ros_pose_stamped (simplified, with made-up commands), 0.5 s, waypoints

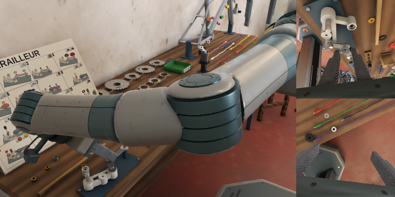R 326 -500 1009, 0 0 -100, -56 -83 0, 128. L 415 566 846, -11 -64 -76, 99 -17 0, 28. Base. Camera -7 1002 1323, 49 -74 -46, -83 -55 0
right_pose: {position: {x: 0.3265, y: -0.4998, z: 1.0093}, orientation: {x: -0.955, y: 0.296, z: -0.001, w: 0.001}}
right_gripper: {position: 0.1280}
left_pose: {position: {x: 0.4149, y: 0.5656, z: 0.8460}, orientation: {x: 0.718, y: 0.604, z: -0.264, w: 0.222}}
left_gripper: {position: 0.0275}
base: {forward: 0.0000, left: 0.0000, turn_left: 0.000}

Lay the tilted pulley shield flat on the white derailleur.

right_pose: {position: {x: 0.3264, y: -0.4999, z: 1.0092}, orientation: {x: -0.955, y: 0.296, z: -0.001, w: 0.001}}
left_pose: {position: {x: 0.4147, y: 0.5640, z: 0.8413}, orientation: {x: 0.718, y: 0.605, z: -0.263, w: 0.222}}
left_gripper: {position: 0.0185}
